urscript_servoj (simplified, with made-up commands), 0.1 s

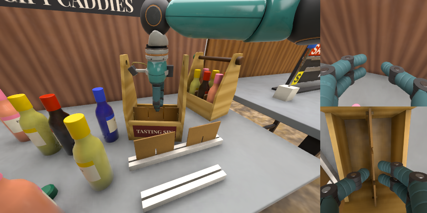R joints 73 46 -61 94 72 -92 84, 501 -148 110, 8 -3 -100, 91 -41 9, 13, tips 0 -15 145, 12 15 147, -12 14 147. L joints 91 71 -79 107 -149 60 -5, 659 262 331, 91 9 -41, 10 -99 0, 22, tips 0 20 145, 12 -19 147, -12 -19 146. Torso joints 481. Base. Head -22 29. Camera 193 -34 283, 81 -33 -48, -37 -93 0
right: servoj([1.2821, 0.7962, -1.0564, 1.6345, 1.2583, -1.6022, 1.4740])
right: rq_move(230)
right: set_thumb([0.000, -0.015, 0.145])
right: set_index([0.012, 0.015, 0.147])
right: set_middle([-0.012, 0.014, 0.147])
left: servoj([1.5943, 1.2412, -1.3807, 1.8714, -2.6079, 1.0553, -0.0793])
left: rq_move(211)
left: set_thumb([0.000, 0.020, 0.145])
left: set_index([0.012, -0.019, 0.147])
left: set_middle([-0.012, -0.019, 0.146])
set_torso([0.481])
set_base([0.000, 0.000, 0.0000])
set_head([-0.3810, 0.5001])

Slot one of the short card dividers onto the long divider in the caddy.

right: servoj([1.3265, 0.8156, -1.0480, 1.6480, 1.3049, -1.6330, 1.4813])
right: rq_move(229)
left: servoj([1.5933, 1.2401, -1.3813, 1.8702, -2.6081, 1.0547, -0.0792])
